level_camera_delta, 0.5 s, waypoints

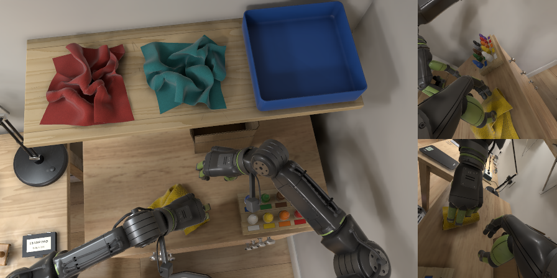R 34 945 215, 0 100 1, -98 0 18, 36, tips 15 21 124, 24 72 125, 7 72 125, -10 40 66, -21 39 59. L -36 993 115, -4 99 14, -94 1 -34, 35, tips 15 -22 125, 24 -72 125, 6 -71 126, -10 -40 66, -22 -39 60. Base. Camera 1044, 1 95 32, 100 -1 0

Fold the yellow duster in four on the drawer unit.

R500500500500500500499t500500500i500500500m500500500r500500500l500500500 L483465494497486498501t500500500i500500500m500499500r500500500l500500500 B500500500
